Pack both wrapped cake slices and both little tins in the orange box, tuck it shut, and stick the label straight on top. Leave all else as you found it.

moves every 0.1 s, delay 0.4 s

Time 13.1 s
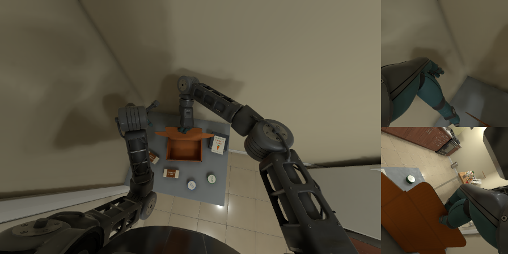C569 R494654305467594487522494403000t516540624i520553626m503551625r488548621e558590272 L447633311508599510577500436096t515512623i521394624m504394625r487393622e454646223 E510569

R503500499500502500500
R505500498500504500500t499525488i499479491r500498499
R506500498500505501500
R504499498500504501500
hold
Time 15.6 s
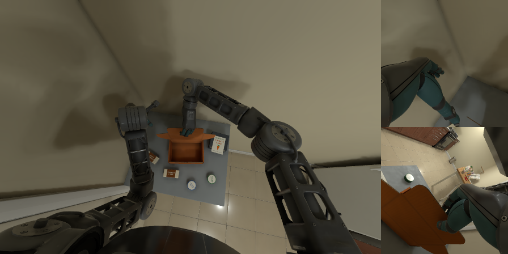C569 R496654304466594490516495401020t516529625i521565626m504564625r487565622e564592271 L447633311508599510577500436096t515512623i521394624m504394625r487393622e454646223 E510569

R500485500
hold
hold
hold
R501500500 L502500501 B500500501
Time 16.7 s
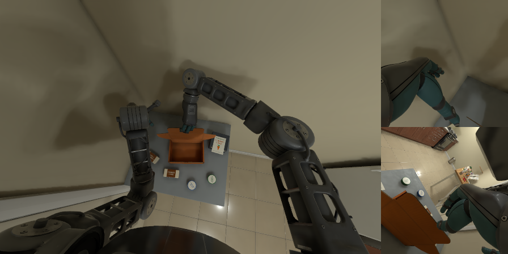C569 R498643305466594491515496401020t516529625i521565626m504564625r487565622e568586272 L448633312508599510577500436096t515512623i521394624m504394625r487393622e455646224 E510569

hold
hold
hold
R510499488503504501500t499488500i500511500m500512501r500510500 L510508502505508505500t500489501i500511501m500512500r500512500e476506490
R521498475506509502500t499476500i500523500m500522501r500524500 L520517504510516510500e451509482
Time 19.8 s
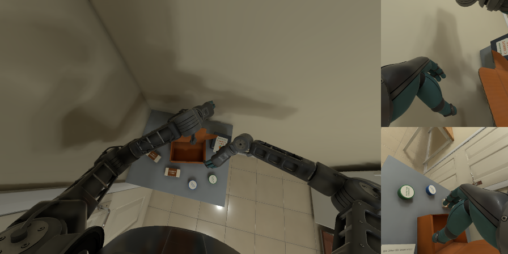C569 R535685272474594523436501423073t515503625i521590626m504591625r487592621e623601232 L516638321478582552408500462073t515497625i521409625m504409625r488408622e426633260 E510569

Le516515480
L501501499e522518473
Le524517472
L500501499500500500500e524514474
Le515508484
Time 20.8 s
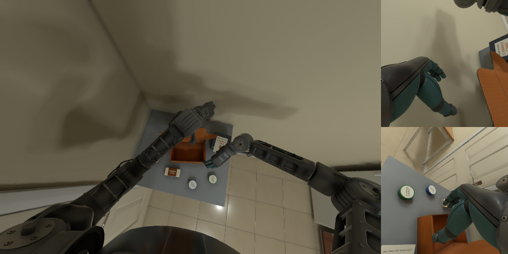C569 R535685272474594523436501423073t515503625i521590626m504591625r487592621e623601232 L516638321479583552408500462073t515497625i521409625m504409625r488408622e438642246 E510569

B493500519
B488501534
B483502548
B479502558
B476503566
B474505572
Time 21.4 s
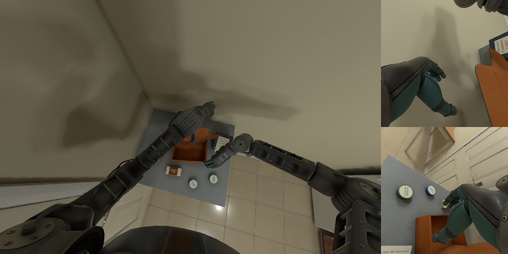C569 R535685272474594523436501423073t515503625i521590626m504591625r487592621e624601231 L516638321479582552408500462073t515497625i521409625m504409625r488408622e439642248 E510569

B473506575
B474507574
B476509571
B478510565
B482509556
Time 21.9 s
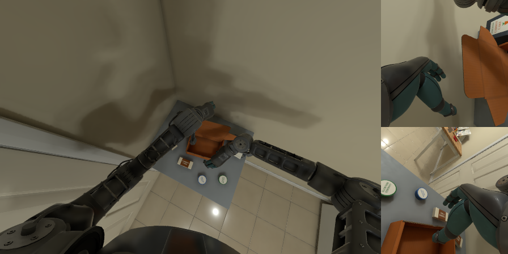C569 R535685272474594523436501423073t515503625i521590626m504591625r487592621e625601230 L516638321479582552408500462073t515497625i521409625m504409625r488408622e440642249 E510569

B486508545
B490506532
B495503518
hold
hold
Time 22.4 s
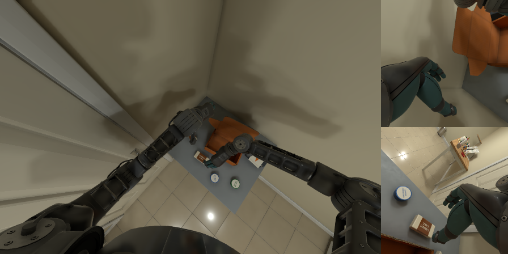C569 R535685272474594523436501423073t515503625i521590626m504591625r487592621e623601232 L516638321479582552408500462073t515497625i521409625m504409625r488408622e438642246 E510569

hold
hold
hold
E494500
E471500
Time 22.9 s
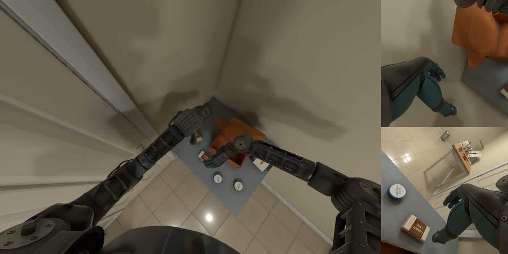C569 R535685272474594523436501423073t515503625i521590626m504591625r487592621e623601232 L516638321479582552408500462073t515497625i521409625m504409625r488408622e438642246 E510569

E439499
E409498
E393498
E397498
E421498
hold
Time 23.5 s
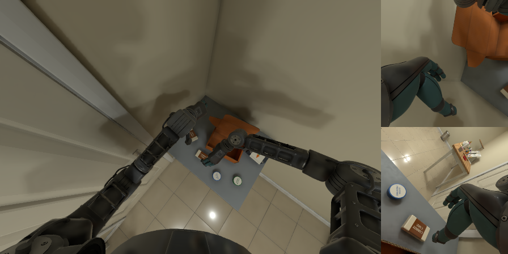C569 R529685276471594519448501414073t515503625i521590626m504591625r487592621e622601250 L503638322471582549414500449073t515497625i521409625m504409625r488408622e437642237 E501569

hold
hold
hold
hold
hold
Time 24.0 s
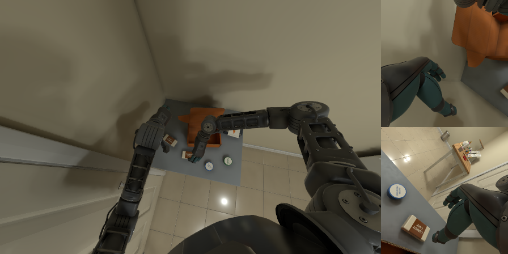C569 R509685283466594504489501401073t515503625i521590626m504591625r487592621e604601298 L466639313453582532444500417073t515497625i521409625m504409625r488408622e442642208 E476568

hold
R498515501
R496530502
R495540502
R495543503
R494539502e480518496
R494531501
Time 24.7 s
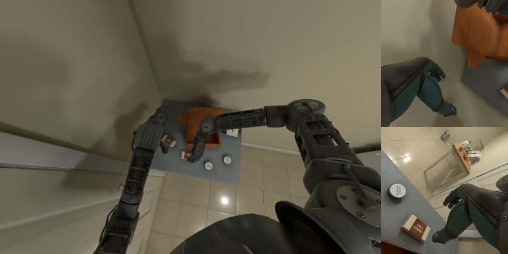C569 R507689283466594504491501400073t515503625i521590626m504591625r487592621e601605299 L465639312453582531445500416073t515497625i521409625m504409625r488408622e442642207 E476568

R497518501
hold
hold
hold
R497511501
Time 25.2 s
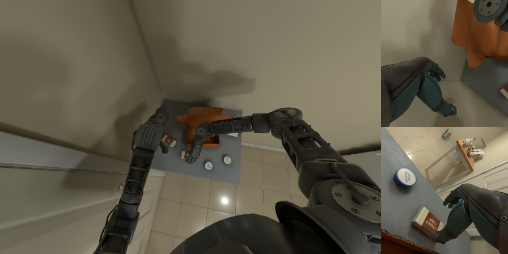C569 R504707285465594504491501400073t515503625i521590626m504591625r487592621e593612297 L465639312453582531445500416073t515497625i521409625m504409625r488408622e442642207 E476568

R495522502
R493527500
R495526501
R496521501500500500500
R497515500
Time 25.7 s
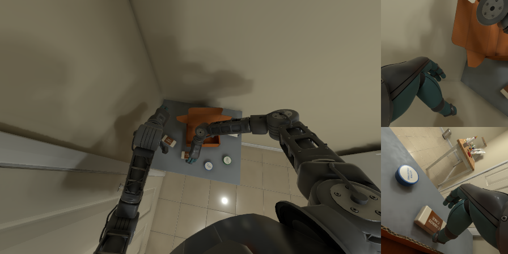C569 R504711285465594504491501400073t515503625i521590626m504591625r487592621e591614296 L465639312453582531445500416073t515497625i521409625m504409625r488408622e442642207 E476568

R498508500
hold
hold
R500500500
Rt500503500i500497500m500495501r500494500
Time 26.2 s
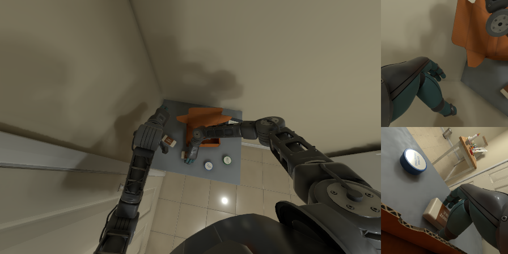C569 R501723285465594504491500400073t515503625i521590626m504591625r487592621e584621292 L465639312453582531445500416073t515497625i521409625m504409625r488408622e442642207 E476568

hold
Rt500504500i500497500m500495500r500494500
Rt500503500i500497500m500495500r500495500
Rt500503500i500497500m500495500r500495500
Rt500503500i500497500m500495500r500495500
Rt500503500i500496500m500495500r500495500
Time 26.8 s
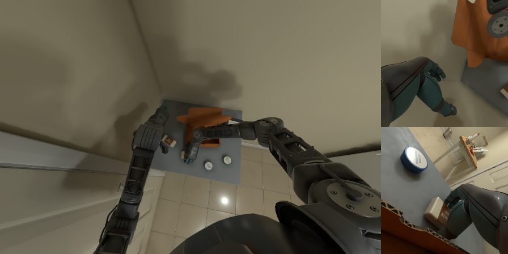C569 R501724285465594504491501400068t515505625i521589626m504587626r487587621e583622292 L465639312453582531445500416073t515497625i521409625m504409625r488408622e442642207 E476568

Rt500503500m500494500r500495500
Rt500504500i500496500m500494500r500495500
Rt500504500i500496500m500494500r500495500
Rt500504500i500496500m500494500r500495500
Rt500499500i500495500m500499500r500495500
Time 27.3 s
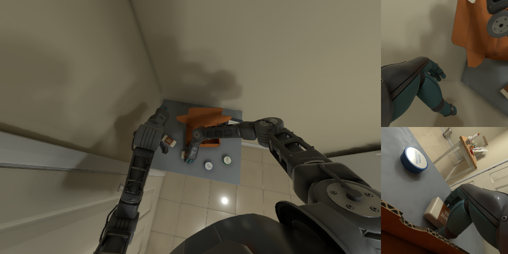C569 R501724285465594504491500400057t515509625i521584626m504579626r487579621e583622292 L465639312453582531445500416073t515497625i521409625m504409625r488408622e442642207 E476568

Ri500495500r500501500
Ri500495500
Ri500494500
Ri500494500
Ri500494500
